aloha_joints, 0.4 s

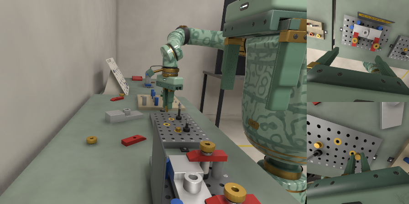R joints 107 36 -112 112 116 -86 70, 438 -146 60, 0 -1 -100, 50 -87 1, 17. L joints 118 69 -93 113 148 -127 90, 420 343 224, -1 0 -100, 0 -100 0, 110. Torso joints 310. Base. Camera 582 597 269, -11 -96 -25, -99 10 6
[2.060, 1.208, -1.623, 1.975, 2.584, -2.212, 1.570, 1.00, 1.873, 0.623, -1.946, 1.959, 2.024, -1.508, 1.224, 0.15, 0.310, 0.000, 0.000, 0.000]

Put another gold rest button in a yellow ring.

[2.060, 1.207, -1.622, 1.976, 2.585, -2.211, 1.571, 1.00, 1.816, 0.399, -1.924, 1.804, 2.015, -1.474, 1.287, 0.00, 0.310, 0.000, 0.000, 0.000]
